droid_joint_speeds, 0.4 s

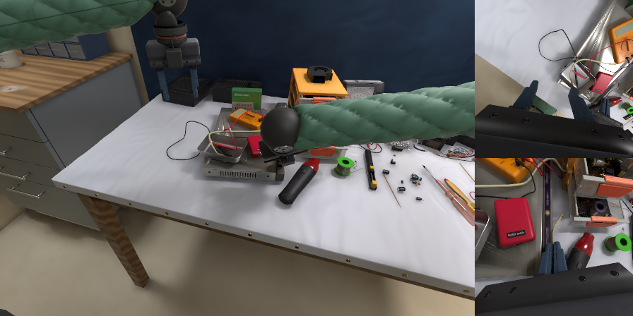R joints 100 24 -104 123 55 -86 77, 678 50 808, 60 -3 -80, 34 -89 29, 3. L joints 113 63 -96 119 106 -97 -96, 642 323 977, 0 0 -100, 47 -88 0, 60. Torso joints 463. Camera 143 28 1233, 74 22 -64, 28 -96 0

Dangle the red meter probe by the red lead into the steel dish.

[-0.12, -0.03, 0.09, 0.00, -0.18, -0.11, 0.62, 1.00, 0.00, 0.00, 0.00, 0.00, 0.00, 0.00, 0.00, 0.45, -0.002]
